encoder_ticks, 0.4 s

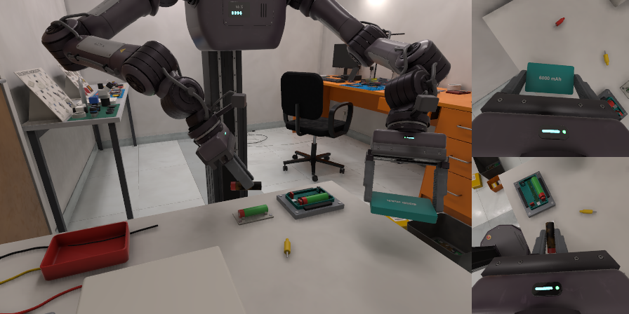R joints 24 56 -43 101 -54 -9 -137, 471 -175 87, 25 52 -82, 90 -44 0, 16. L joints 50 17 -53 58 -47 -24 -132, 668 29 88, 41 -42 -81, -71 -70 0, 95. Torso joints 797. Base. Camera 939 -397 343, -86 36 -37, 40 92 -3
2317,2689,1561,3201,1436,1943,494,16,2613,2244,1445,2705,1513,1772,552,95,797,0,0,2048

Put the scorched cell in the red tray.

2197,2844,1625,3208,1559,2030,551,0,2613,2244,1445,2703,1514,1773,551,82,797,0,0,2048
